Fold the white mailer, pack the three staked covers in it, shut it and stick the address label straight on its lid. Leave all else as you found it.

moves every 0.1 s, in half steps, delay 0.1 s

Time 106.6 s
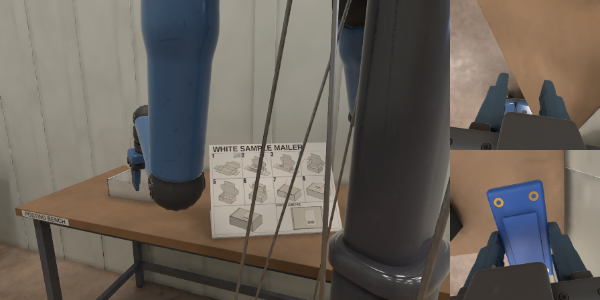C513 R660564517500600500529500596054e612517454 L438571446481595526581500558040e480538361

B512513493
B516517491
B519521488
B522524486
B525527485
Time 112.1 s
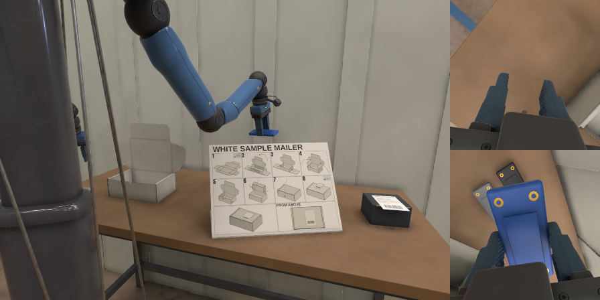C513 R544543542516597516554478581054e490521476 L344571528494595531598500520040e348538433

R413468556511488496500
R411468549511488496500
R408470545511488496500
R404472542511488498500
R401472539511488498500
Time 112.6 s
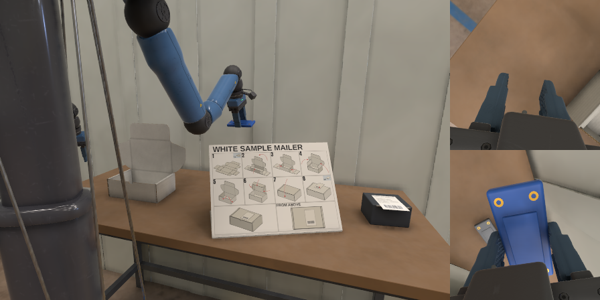C513 R520535556518594528543467584054e479523480 L344571528494595531598500520040e348538433

R398472532511488498500
R397474528510486500500
R397476522510486500500
R396476517510486500500
R394476513510486502500
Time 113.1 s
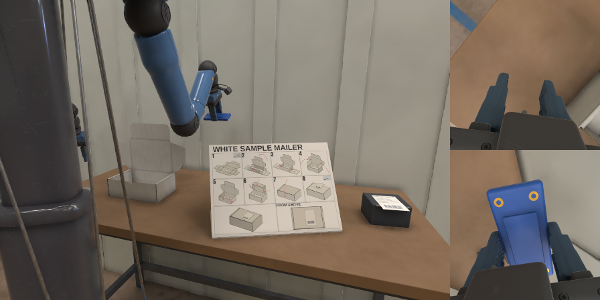C513 R491528564515591539532458585054e467525482 L344572528494595531598500520040e348538433

R393476509510484502500
R393478502510484502500
R394480496510484502500
R393480492509484504500
R392480488509484504500
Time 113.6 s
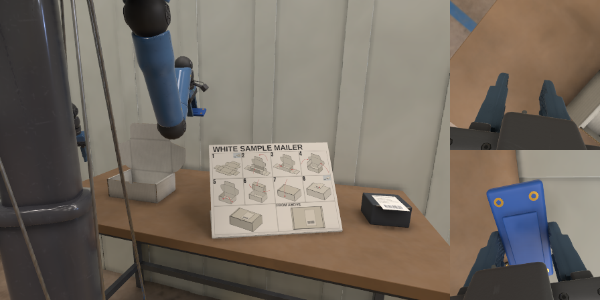C513 R462522565507587549521450584054e456527480 L344572528494595531598500520040e348538433

R393480482509482504500
R395482476507482506500
R396484470507482506500
R397484464507482506500
R399488458507482506500
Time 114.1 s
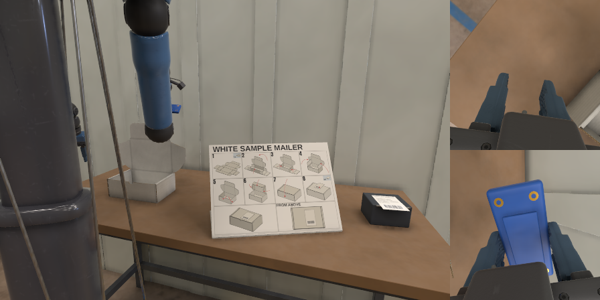C513 R433517559495583556509444583054e446529476 L344572528494595531598500520040e348538433

R400492455505482507500
R401496449502482509500
R404500443500482508500
R409512438498484508500
R416522436494486507500
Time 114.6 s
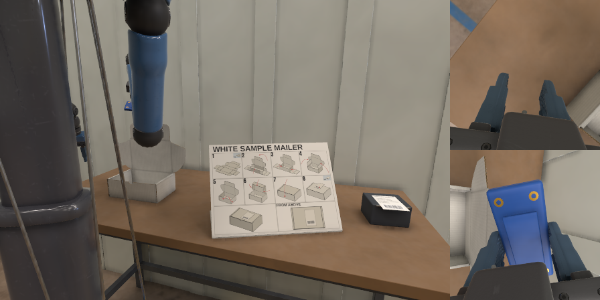C513 R403517543479580556499442582054e437533466 L344572528494595531598500520040e348538433

R427542434487490505500
R440562437481496504500
R464584451473504500500
R488598462470510495500
R510604476469516493500
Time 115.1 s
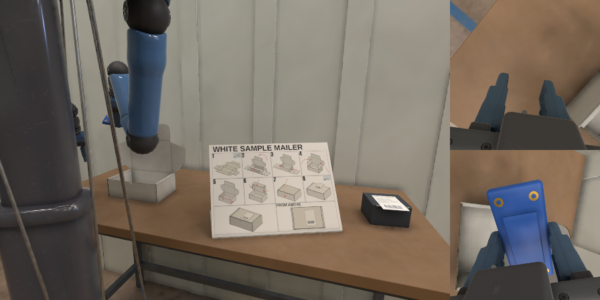C513 R390533529477588542498457590054e437535458 L344571528494595531598500520040e348538433

R526602483469520491500
R538598486471520491500
R544596487474522490500
R550592487474524490500
R553588483474524490500
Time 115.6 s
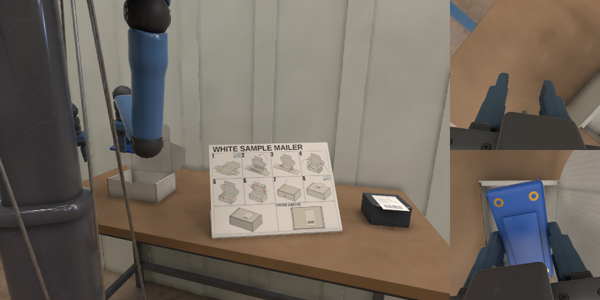C513 R398561525491598519514483597054e441537453 L344571528494595531598500520040e348538433

R554584479474522490500
R552578477476522490500
R533548483485514493500
hold
hold
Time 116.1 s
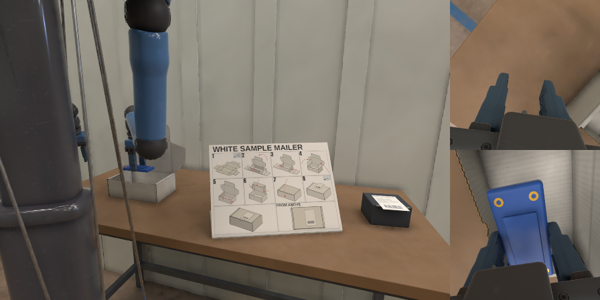C513 R410579520500600500530500595054e445538451 L344571528494595531598500520040e348538433

hold
R500498500
hold
hold
R502498500
hold
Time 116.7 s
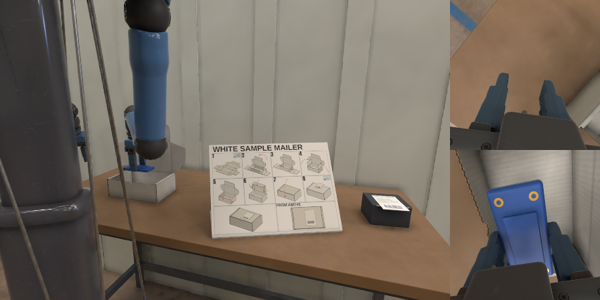C513 R410579520500600500530500595054e445538451 L344572528494595531598500520040e348538433

hold
hold
R502544511
R506588520
R505604515500500502500
R503602507
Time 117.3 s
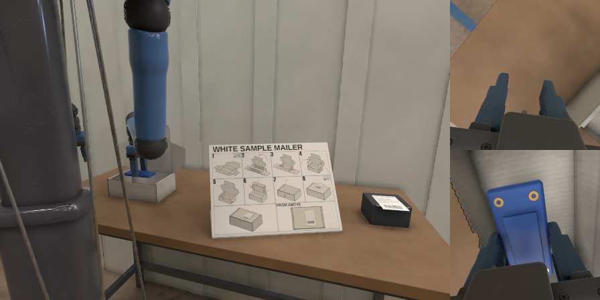C513 R411591523500600499530500595054e445538451 L344571528494595531598500520040e348538433

R500582500
R500554498502500500518
R498526500
R500508500
hold
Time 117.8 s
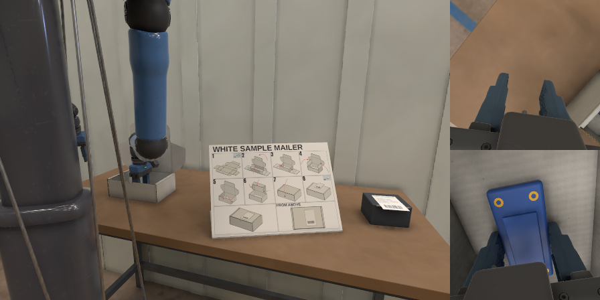C513 R411607523500600500530500595054e445538452 L344571528494595531598500520040e348538433

hold
hold
hold
hold
hold
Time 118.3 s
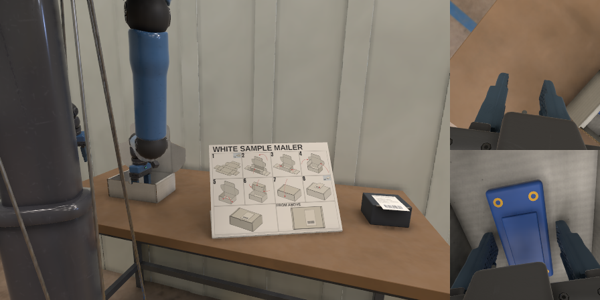C513 R411608523500600500530500595072e445538452 L344572528494595531598500520040e348538433

hold
hold
R500452500
R500404500
R500388500
R506394493500500498508
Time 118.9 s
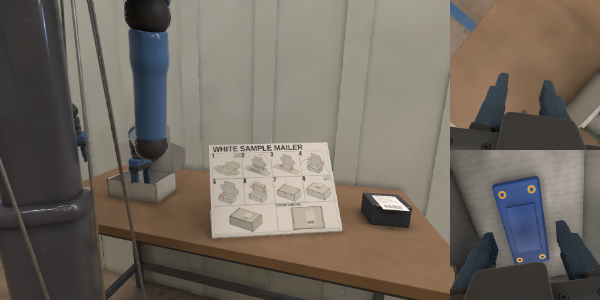C513 R411597523499600500530500595072e445538451 L344572528494595531598500520040e348538433

R536426469503498497500
R568464446503498495500
R588482436506498493500
R594482439506498493500
R598482447506498493500
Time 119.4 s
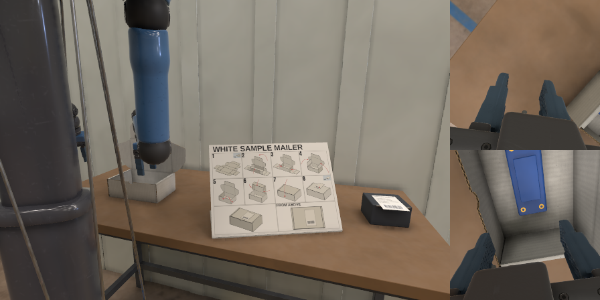C513 R426580512503600504529495596080e453540435 L344572528494595531598500520040e348538433

R602482458506498493500
R605482473504498493500
R607482490503498495500
R607484508503500495500
R607486524503500495500
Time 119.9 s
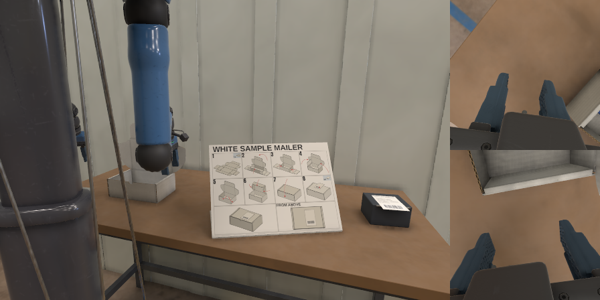C513 R454575505507599509527489596080e453539423 L344571528494595531598500520040e348538433

R601488544503498495500
R595490559
R589494569501500496500
R583496576501500496500
R578498581
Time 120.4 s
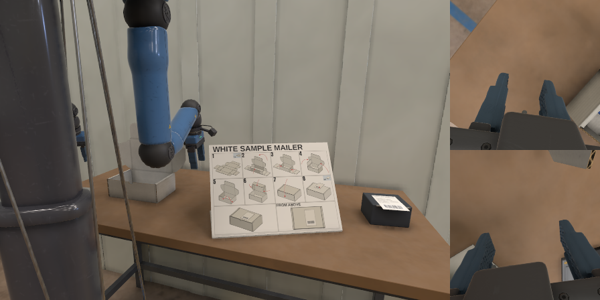C513 R479573519509599511526487596080e455540442 L344571528494595531598500520040e348538433

R573500582501498496500
R571504584
R571506586
R573506584500500500500
R576510581
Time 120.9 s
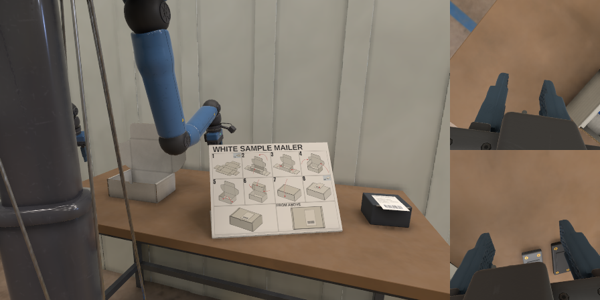C513 R499574542511599511524487596080e466533465 L344571528494595531598500520040e348538433

R580514574500500502500
R586518563500500502500
R595522540500500502500
R600526512498500502500
R597526479498500502500
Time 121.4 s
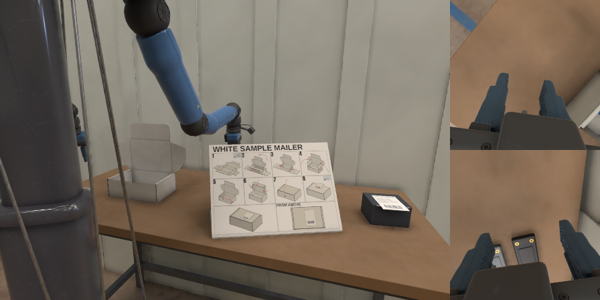C513 R522579557508599509525489596080e481521483 L344572528494595531598500520040e348538433

R593526453497502503500
R585524435497502503500
R575522423495500503500
R567522415495500505500
R562520409495502505500
